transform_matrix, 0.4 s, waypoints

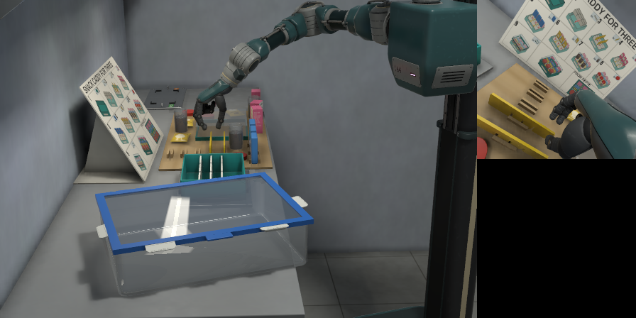R 532 -357 84, 0 0 -100, 96 -27 0, 25, tips 15 26 125, 24 66 126, 6 67 126, -10 40 66, -21 39 60. Base. Camera 976 1499 644, -26 -91 -33, -96 28 -2
matrix: 0.268 0.964 -0.002 0.532 0.964 -0.267 0.003 -0.357 0.002 -0.003 -1.000 0.084; gripper: 0.025; thumb: 0.015 0.026 0.125; index: 0.024 0.066 0.126; middle: 0.006 0.067 0.126; ring: -0.010 0.040 0.066; little: -0.021 0.039 0.060
base: 0.000 0.000 0.000

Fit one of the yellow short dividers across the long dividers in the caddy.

matrix: 0.268 0.963 -0.002 0.533 0.963 -0.268 0.003 -0.357 0.002 -0.003 -1.000 0.071; gripper: 0.014; thumb: 0.015 0.033 0.125; index: 0.024 0.060 0.126; middle: 0.006 0.062 0.126
